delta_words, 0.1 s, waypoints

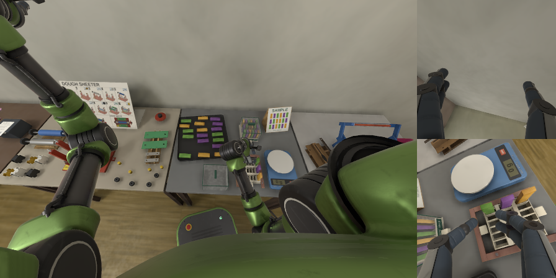R 242 685 331, 58 81 -5, -27 13 -95, 31, tips 0 -24 146, 12 24 147, -12 23 146. L -499 54 508, -39 -28 88, -22 95 21, 126, tips 0 75 145, 12 -74 147, -12 -74 147. Base. Head -14 57. Camera 781, 0 84 54, 100 0 0

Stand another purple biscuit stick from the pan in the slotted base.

R left 88 up 9 away 54 tipnear 2 ccw 3 tipleft 29 close 1t500500500i500500500m500500501 L right 0 tipaway 0 B500500500 E501500
